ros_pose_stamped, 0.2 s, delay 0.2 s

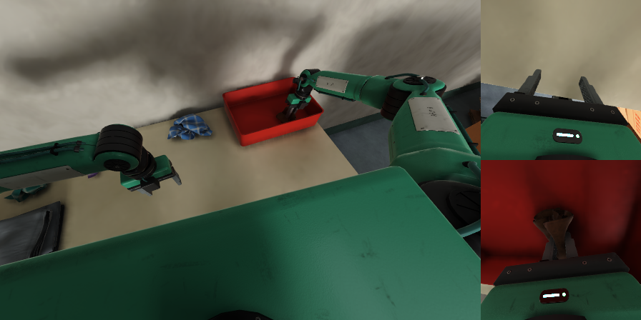R 678 -433 42, -3 19 -98, 11 -97 -19, 17. L 350 167 210, -1 0 -100, 15 -99 0, 79. Base. Head -14 60. Camera 120 -17 685, 48 -12 -87, -25 -97 0
right_pose: {position: {x: 0.6783, y: -0.4333, z: 0.0422}, orientation: {x: -0.994, y: -0.057, z: 0.007, w: 0.096}}
right_gripper: {position: 0.0168}
left_pose: {position: {x: 0.3497, y: 0.1668, z: 0.2096}, orientation: {x: -0.997, y: -0.077, z: 0.005, w: 0.000}}
left_gripper: {position: 0.0792}
base: {forward: 0.0000, left: 0.0000, turn_left: 0.000}
head: {pan: -0.249, tilt: 1.049}

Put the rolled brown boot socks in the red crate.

right_pose: {position: {x: 0.6773, y: -0.4340, z: 0.0274}, orientation: {x: -0.994, y: -0.052, z: 0.007, w: 0.098}}
right_gripper: {position: 0.0092}
left_pose: {position: {x: 0.3493, y: 0.1669, z: 0.2097}, orientation: {x: -0.997, y: -0.077, z: 0.005, w: 0.000}}
base: {forward: 0.0001, left: -0.0002, turn_left: 0.001}
